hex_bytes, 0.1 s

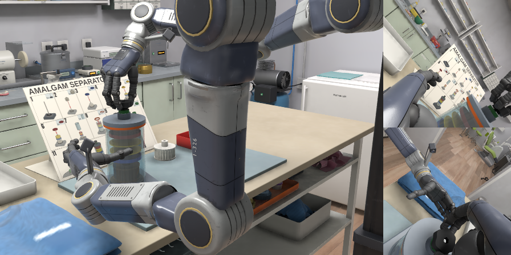R -176 254 1113, 0 100 1, -57 0 -82, 34, tips 16 22 124, 24 71 126, 6 71 126, -10 42 57, -21 40 52. L -215 342 1015, 38 -10 92, 92 0 -39, 96, tips 15 28 114, 21 -122 114, 4 -122 115, -13 -123 112, -28 -118 92. Base. Camera 515, 0 28 96, 100 0 0

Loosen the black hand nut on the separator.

7FF80A7FA7FA80B7C0CC08008008008008008008008008008008008008008008008007FD7FA800800800000800800800800800800800800800800800800800800800800800800
